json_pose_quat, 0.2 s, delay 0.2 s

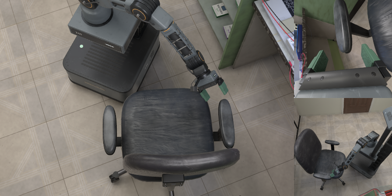R 218 687 661, 41 77 -50, 32 -63 -71, 94. Camera 951 710 2383, -32 -17 -93, -41 91 -2
{"arm": {"position": [0.218, 0.687, 0.661], "rotation": [0.427, -0.864, -0.054, -0.262], "gripper": 0.094}}

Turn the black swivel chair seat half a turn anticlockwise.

{"arm": {"position": [0.224, 0.693, 0.657], "rotation": [0.427, -0.864, -0.056, -0.262]}}
